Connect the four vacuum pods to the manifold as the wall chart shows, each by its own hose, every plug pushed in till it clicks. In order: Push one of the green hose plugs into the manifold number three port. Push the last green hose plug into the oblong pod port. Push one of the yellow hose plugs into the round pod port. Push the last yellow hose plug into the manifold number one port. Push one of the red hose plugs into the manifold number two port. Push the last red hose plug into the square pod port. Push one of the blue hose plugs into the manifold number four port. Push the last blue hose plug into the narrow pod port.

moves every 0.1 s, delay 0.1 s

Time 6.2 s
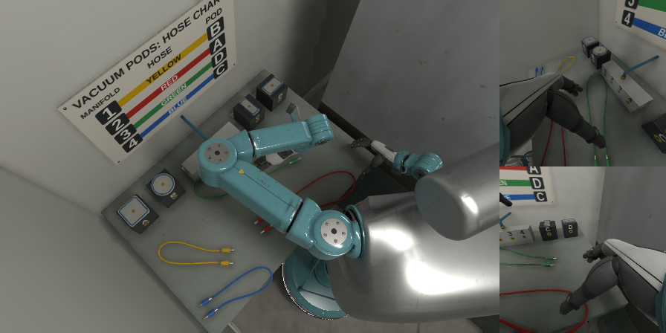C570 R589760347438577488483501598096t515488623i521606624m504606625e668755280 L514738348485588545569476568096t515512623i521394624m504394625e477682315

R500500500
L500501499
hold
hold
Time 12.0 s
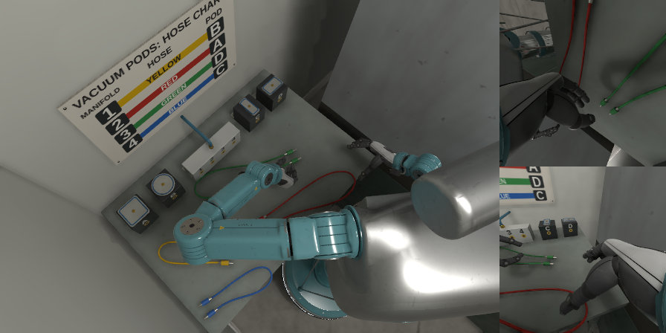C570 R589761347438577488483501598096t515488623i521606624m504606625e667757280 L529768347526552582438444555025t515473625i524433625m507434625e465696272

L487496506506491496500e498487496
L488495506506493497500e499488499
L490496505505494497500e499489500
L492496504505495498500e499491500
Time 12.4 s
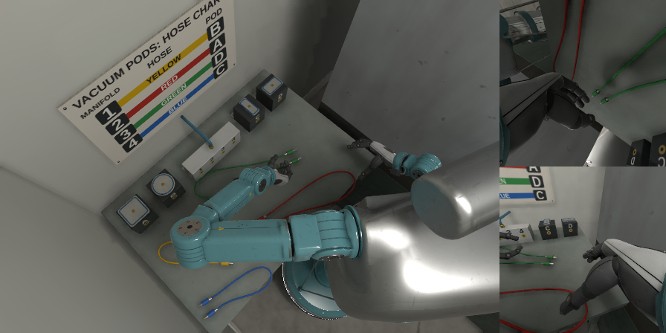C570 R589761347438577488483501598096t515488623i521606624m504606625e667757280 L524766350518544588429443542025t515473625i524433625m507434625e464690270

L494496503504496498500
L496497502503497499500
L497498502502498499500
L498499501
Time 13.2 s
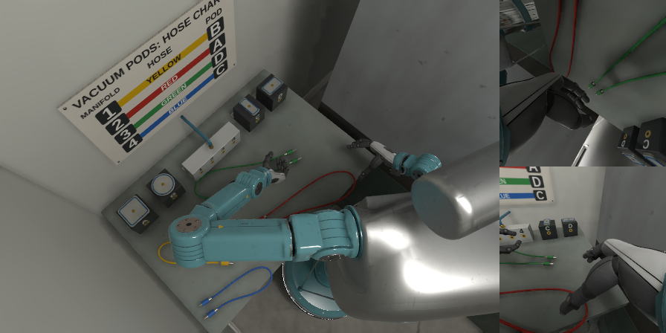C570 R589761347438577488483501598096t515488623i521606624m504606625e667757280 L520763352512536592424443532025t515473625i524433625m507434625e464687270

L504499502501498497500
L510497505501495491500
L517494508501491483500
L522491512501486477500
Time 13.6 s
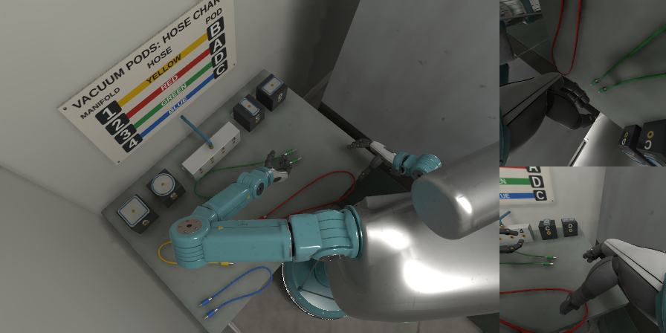C570 R589761347438577488483501598096t515488623i521606624m504606625e667757280 L523762353510534593418450527025t515473625i524433625m507434625e464689270

L524489515501482471500
L524486518500478465500e510541492
L521485520499475460500e515547489
L515485520498472457500e519549487
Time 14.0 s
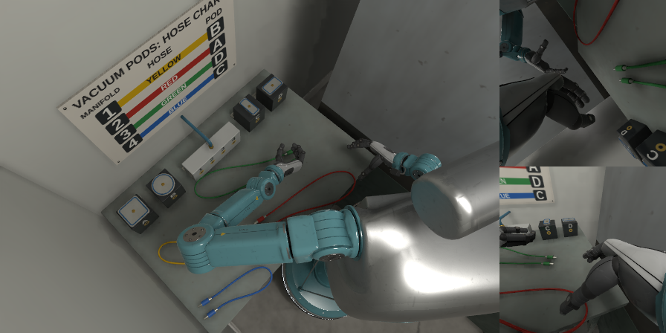C570 R589761347438577488483501598096t515488623i521606624m504606625e667757280 L532757360498532595400493501025t515473625i524433625m507434625e467702268

L508488519496469455500e525550487
L500495516493467454500e529549486
L495503512492467454500
L493511506490467455500
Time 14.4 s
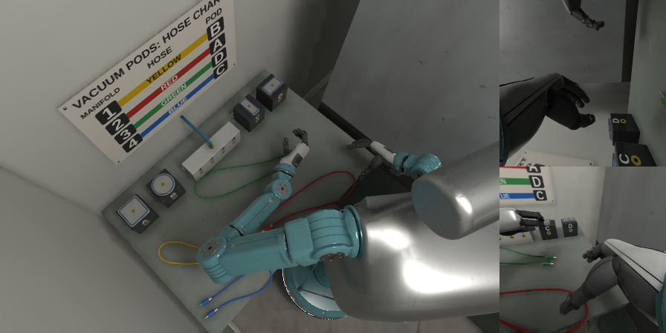C570 R589761347438577488483501598096t515488623i521606624m504606625e667757280 L533755367481547586427552456025t515473625i524433625m507434625e476723263

L493518500488468457500
L495524495487470460500
L499527492487473464500
L502527489488476468500
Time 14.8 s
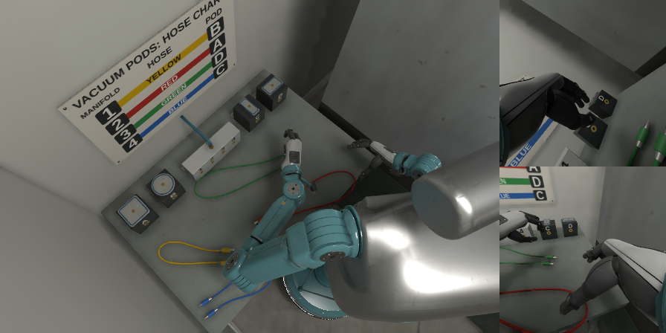C570 R589761347438577488483501598096t515488623i521606624m504606625e667757280 L531764366484573566494566425025t515473625i524433625m507434625e492739257

L505524488489480473500
L507520489490485479500
L507515492492489485500
L504509494495494491500
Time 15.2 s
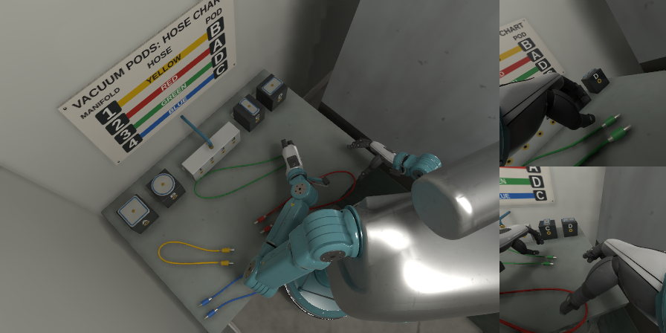C570 R589761347438577488483501598096t515488623i521606624m504606625e667757280 L533774361498586551537548420025t515473625i524433625m507434625e506747253

L502504497498497496500
hold
hold
hold
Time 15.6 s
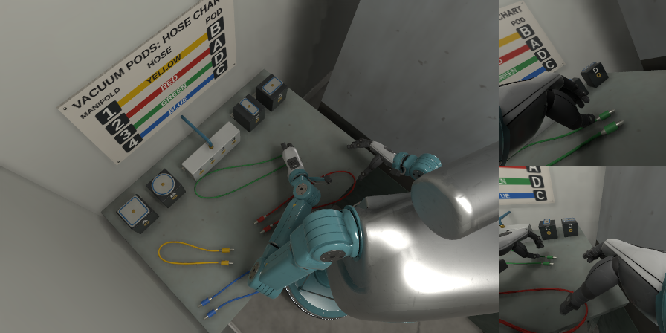C570 R589761347438577488483501598096t515488623i521606624m504606625e667757280 L534776360501588548543543421025t515473625i524433625m507434625e509748252

L500503506493500500500
L499507511485500500500
L499511517478500499500
L500514519474500499500
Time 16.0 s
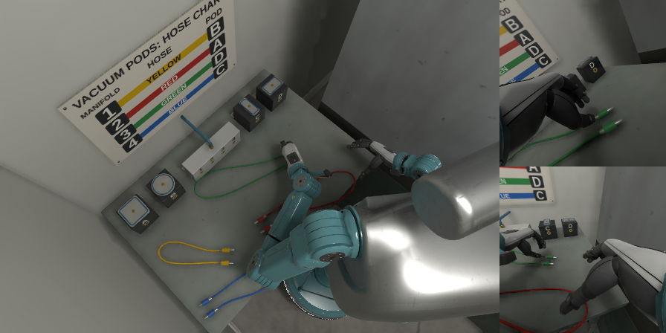C570 R589761347438577488483501598096t515488623i521606624m504606625e667757280 L534778362501592539543535417025t515473625i524433625m507434625e509750258

L501516517475501499500
L501517514480501499500
L500517508488500499500
L500516502
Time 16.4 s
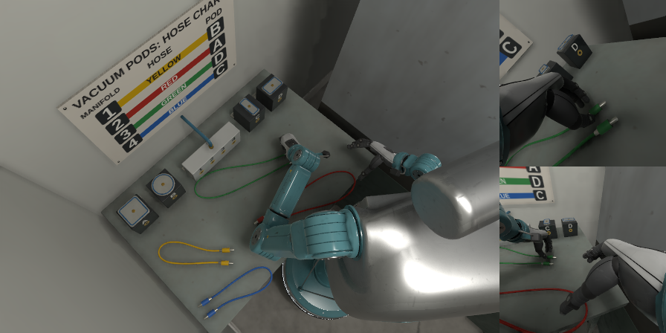C570 R589761347438577488483501599096t515488623i521606624m504606625e667757280 L535786368502600504543502410025t515473625i524433625m507434625e511752278

L500513500
L500508500t500497500i500503500m500503500
Lt500494500i500505500m500505500
Lm500505500
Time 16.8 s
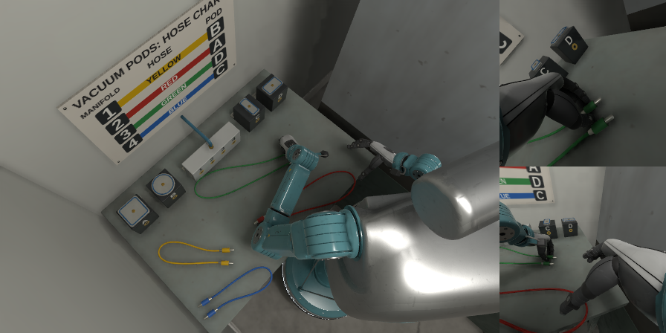C570 R589761347438577488483501598096t515488623i521606624m504606625e667757280 L535790368503600502543500410023t515472625i524435625m507435625e512752279

Lt500495500i500505500m500505500
L499501500t500495500i500505500m500505500
Lt500495500i500505500m500505500
Lt500499500i500500499m500506500
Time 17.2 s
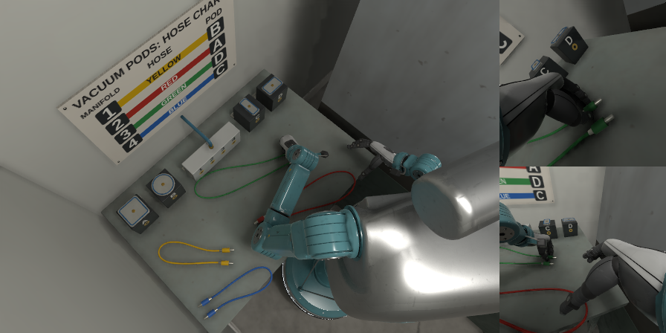C570 R589761347438577488483501598096t515488623i521606624m504606625e667757280 L535790368503600502543501410013t515468625i524440626m507441626e512752279

Lt500495498i500502499m500501499
L500501500t500490497i499504499m500503498
Lt501485495i499507498m499504497
Lt501487496
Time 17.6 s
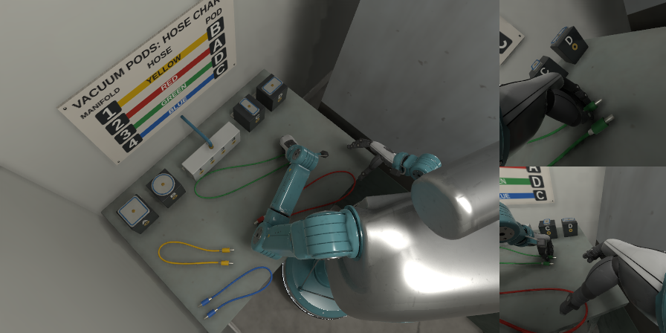C570 R589761347438577488483501598096t515488623i521606624m504606625e667757280 L534790368503600502543501410011t515467625i524440626m507442625e512752279

L500500500t501490497i499505498m499504498
L500499500
L499496500m500504498
L498491499501500498500
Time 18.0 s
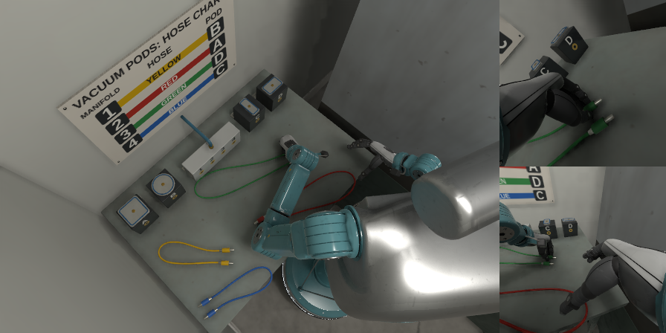C570 R589761347438577488483501598096t515488623i521606624m504606625e667757280 L535790368503600502543501410010t515466624i524440625m506442625e512752279

L495481498504500493500
L492474495506500487500t501489497
L491474495507500485500i499506499
L492480496506500487500
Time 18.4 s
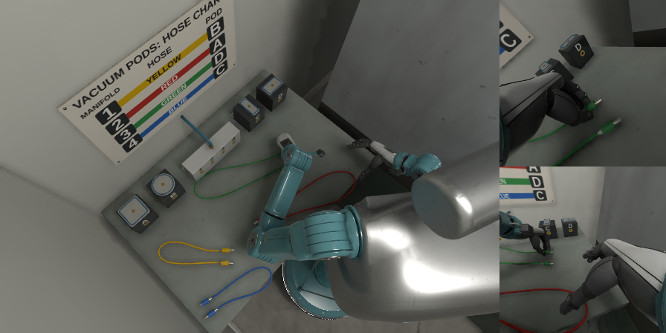C570 R589761347438577488483501598096t515488623i521606624m504606625e667757280 L533781367515599508543501410010t515466624i524440625m506442625e509751276

L495489498503500493500i499506498m500505498
L498496499501500497500
hold
hold
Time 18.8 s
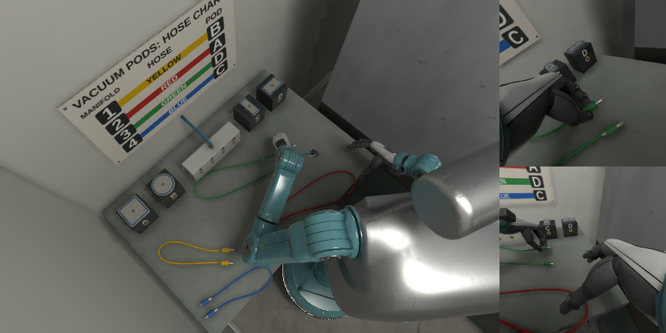C570 R589761347438577488483501598096t515488623i521606624m504606625e667757280 L531777366525596512543500410010t515466625i524440625m507442625e505749271

L497500499500496500500
L493500497501491499500
L488499494501483497500e509504489
L483499491502477495500
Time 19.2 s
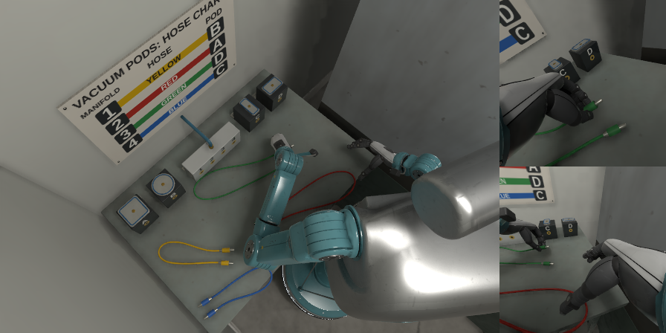C570 R589761347438577488483501598096t515488623i521606624m504606625e667757280 L529777365525596515551500414010t515466625i524440625m507442625e506750270

L480499490503473495500
L479500489503471495500t501488496i499506498
L480499489504470495500t501487496i499507498m499506498
L480499489505470496500
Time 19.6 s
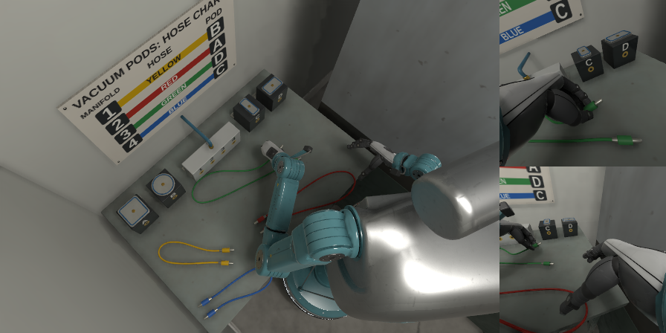C570 R589761347438577488483501598096t515488623i521606624m504606625e667757280 L521776362524593529581498441010t515466624i524440625m507442625e514753264

L479499489505470497500e525506496
L479499489504470498500t502487496m500506497e513503500
L480499490504470498500e503502505
L481499491503470499500e501502510
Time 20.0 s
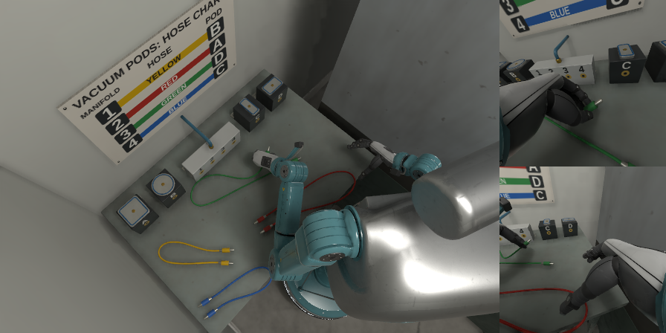C570 R589761347438577488483501598096t515488623i521606624m504606625e667757280 L511776358512589544598496481010t515466624i524441625m506442625e524755262

L480500490502469499500e499501514
L481500491502469499500e505502517
L480500491502470499500e513504519
L480500492501470500500e517504522
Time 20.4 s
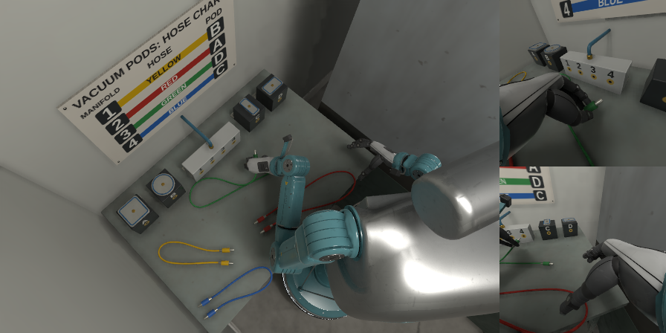C570 R589761347438577488483501598096t515488623i521606624m504606625e667757280 L502776354492587548597494525010t515466624i524441625m507442625e525756267

L480500492501470500500e516503524
L480501493501471500500e513501525
L481503496500475499500e508499525
L481505502500481499500
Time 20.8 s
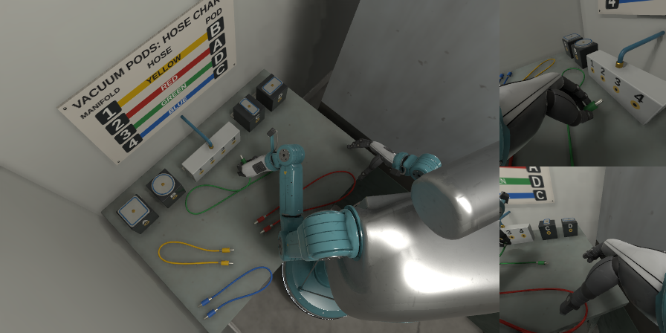C570 R589761347438577488483501598096t515488623i521606624m504606625e667757280 L493776350473586543577493563010t515466624i524441625m507442625e531757276

L481508508499489499500
L482510512498495498500
L486508511498498498500
L492505508
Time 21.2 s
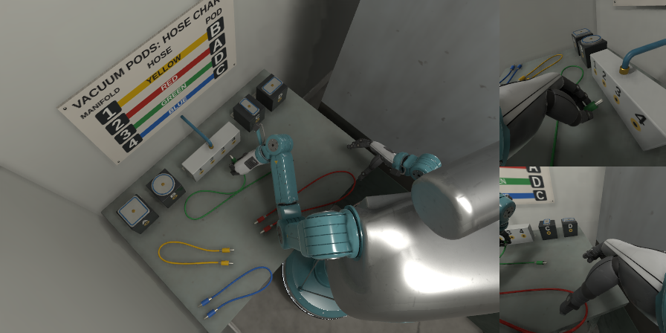C570 R589761347438577488483501598096t515488623i521606624m504606625e667757280 L485779354470588537567492574010t515466624i524441625m507442625e531756286

L497502504
L499501501
hold
hold
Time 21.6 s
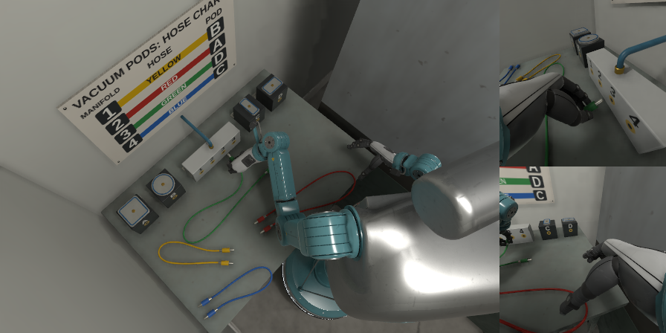C570 R589761347438577488483501598096t515488623i521606624m504606625e667757280 L484780355470588536567492574010t515466624i524441625m507442625e530755288

hold
hold
hold
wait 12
L499500502495500495500
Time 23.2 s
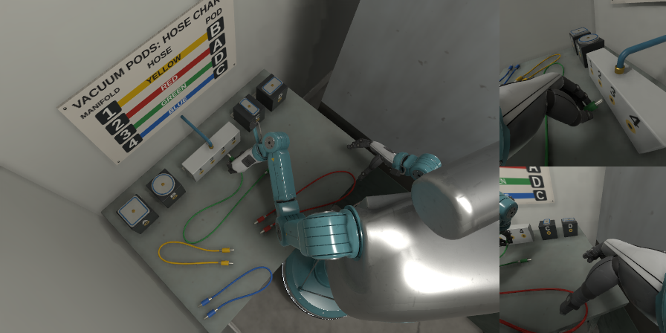C570 R589761347438577488483501598096t515488623i521606624m504606625e667757280 L484781355470588536567492574010t515466624i524441625m507442625e530755288

L497500503490499490500
L495499504486499486500e495491531
L494499505484499484500e508487541
L494500506485499485500e515484544
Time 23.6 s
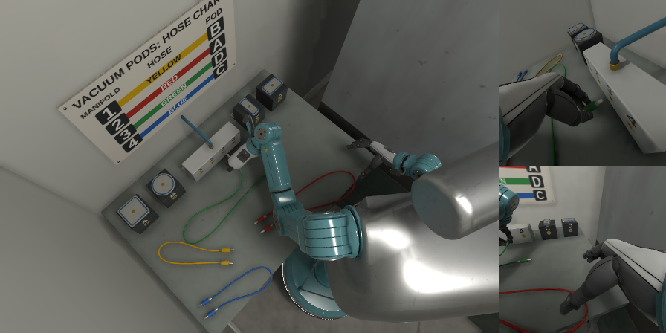C570 R589761347438577488483501598096t515488623i521606624m504606625e667757280 L482781356484596522565494576010t515466624i524441625m507442625e529753296

L495501506488499487500e512482538
L495500506493499492500e503487524
L494499506e497492512
L493500505e496496506
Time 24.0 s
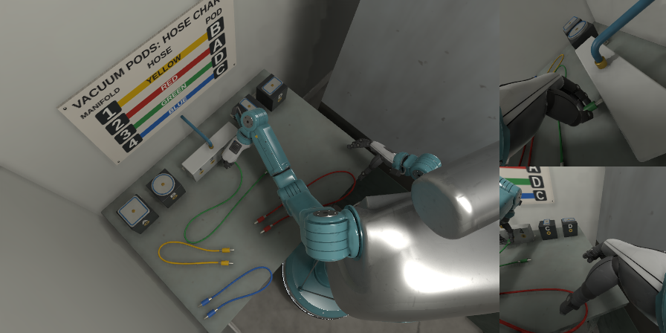C570 R589761347438577488483501598096t515488623i521606624m504606625e667757280 L481781358500600507563495578010t515466624i524441625m507442625e533746311

L494500505
L495500505
L496499504
hold
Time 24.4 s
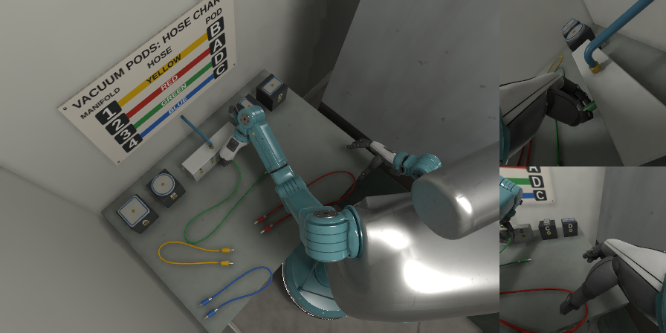C570 R589761347438577488483501598096t515488623i521606624m504606625e667757280 L479781360499600507563495578010t515466624i524440625m507442625e531745314

hold
hold
L498499503500498501500t503478492i498511496m499510495
L498498504500496500500t504468485i497516493m499515492
L497498506500496500500t505467484i496517493m499516492
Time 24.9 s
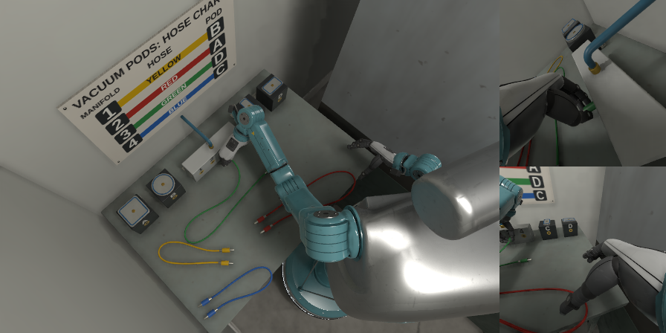C570 R589761347438577488483501598096t515488623i521606624m504606625e667757280 L479781360499600507562495578009t514465624i524441625m506442625e531744314

L496498507501496500500
L495499507
L494498508
L493498510
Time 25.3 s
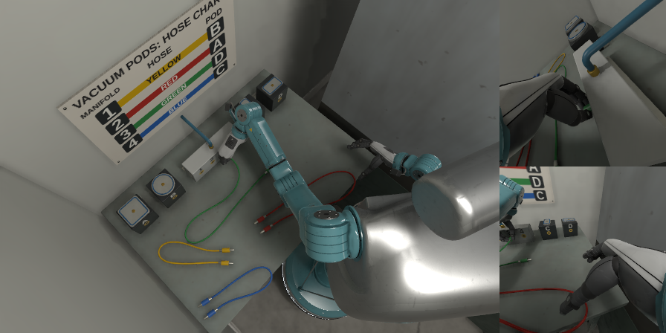C570 R589761347438577488483501598096t515488623i521606624m504606625e667757280 L478781361500600506557495582008t514464624i523441625m508442625e530742317

L493499511
L494499511
L494498511
L494498511
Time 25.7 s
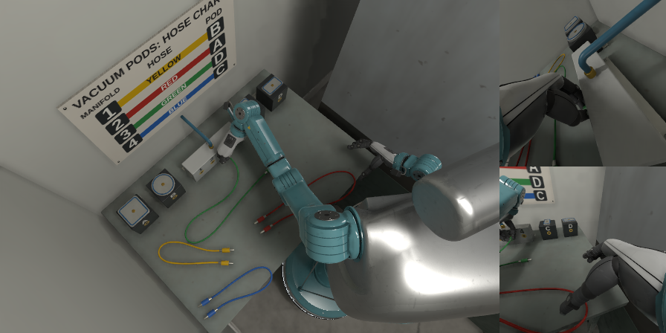C570 R589761347438577488483501598096t515488623i521606624m504606625e667757280 L477781362500600505557496582008t513463623i523440626m508441626e528740319

L494498511
hold
L493498510
hold
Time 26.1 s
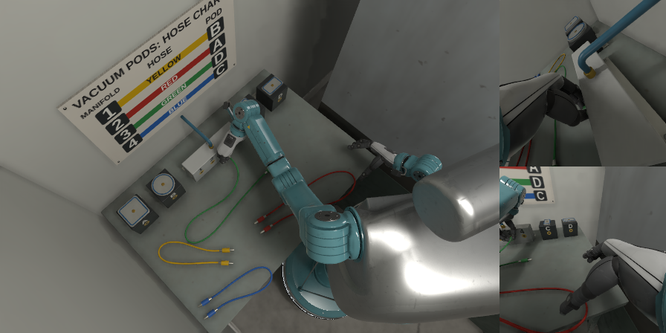C570 R589761347438577488483501598096t515488623i521606624m504606625e667757280 L477781362500600505556496582008t513462623i523440626m508440626e528740319

hold
L497499505
L500499500
L502499498
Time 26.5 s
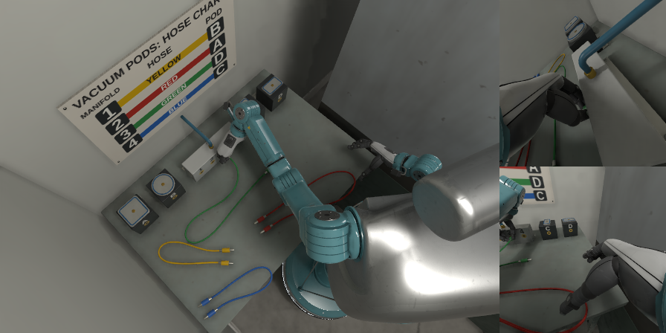C570 R589761347438577488483501599096t515488623i521606624m504606625e667757280 L477781362499600506557495582008t513463623i523440626m508441626e528740319

L502500498t505470486i498518493
Lt504478491i499513495m497512494
Lt501496498i499502499m498502498
L500500500t500508501i499494500m499494500
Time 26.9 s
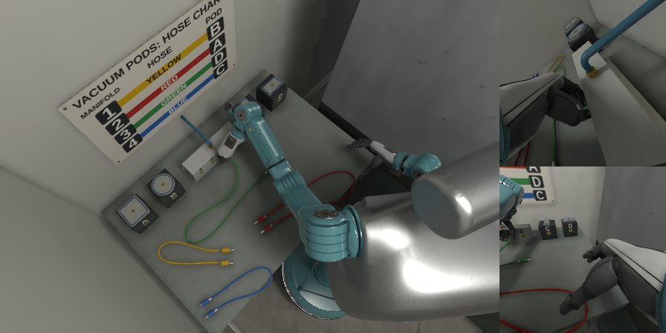C570 R589761347438577488483501598096t515488623i521606624m504606625e667757280 L477781362499600507558495582008t515464624i525440626m508441626e530742317

Lt501510501i500493500m500492500
L500497499t501510501i500493500m499492500
L501494499t500505500i500497500m499496500
L502489498501500502500m499499500
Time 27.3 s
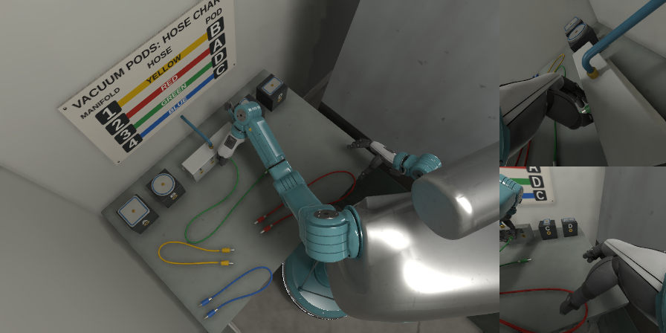C570 R589761347438577488483501598096t515488623i521606624m504606625e667757280 L477780361499600507558495582026t515473625i524433626m507433625e530742317

L504485497504500505500t500499500m500501500
L506483494509500510500m500501500
L509484490514500515500e517520470
L511485489518500519500e513523459
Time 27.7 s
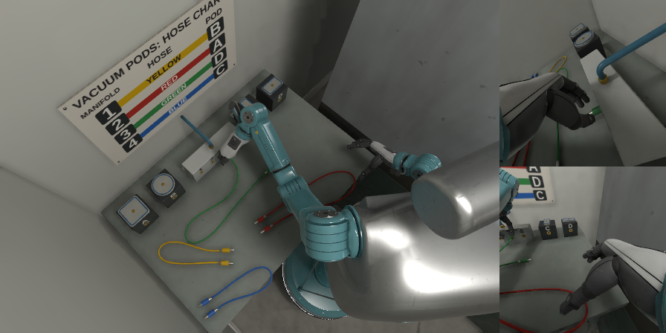C570 R589761347438577488483501598096t515488623i521606624m504606625e667757280 L478774360491599514558494581026t515473624i524433626m507433625e533745314

L512487489519500519500e508521456
L509492492515500515500e506515465
L506495495510500510500e501509476
L503498498505500505500
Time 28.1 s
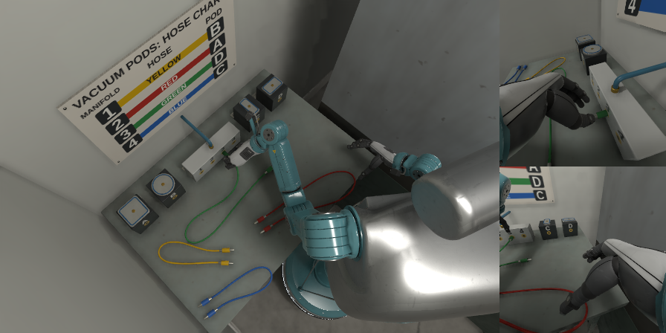C570 R589761347438577488483501598096t515488623i521606624m504606625e667757280 L482768357466586539561488579025t515473625i524433626m507433625e537753297

hold
hold
L502500499498504500500
L505500498496509500500
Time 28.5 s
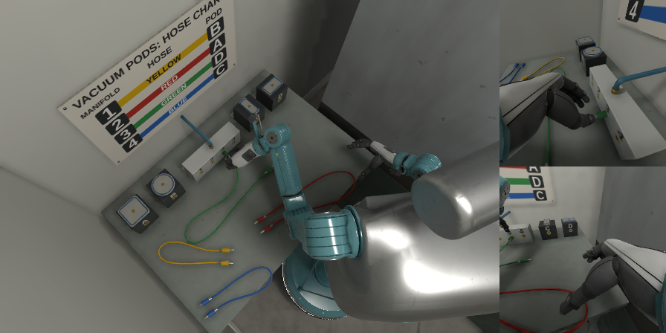C570 R589761347438577488483501598096t515488623i521606624m504606625e667757280 L483768357464584541562488578025t515473625i524433626m507433625e537754294

L508501495493517501500
L511501494491523503500
L514501494490527504500e488505468
L515501493490529505500e485503466
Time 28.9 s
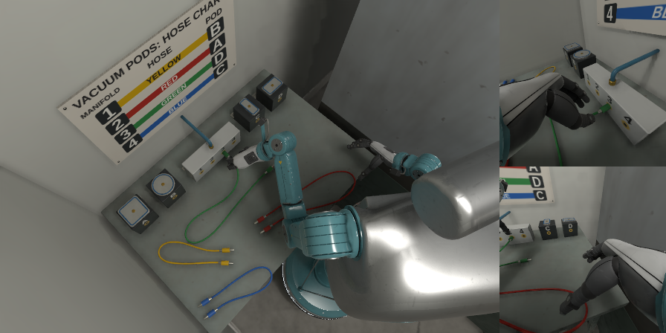C570 R589761347438577488483501598096t515488623i521606624m504606625e667757280 L487768355473587541580498559025t515473625i524433626m507433625e535756287

L516502493491529506500e484502464
L516502493492529507500e483499463
L516501493493529508500e481496463
L516501493493529509500e478493462
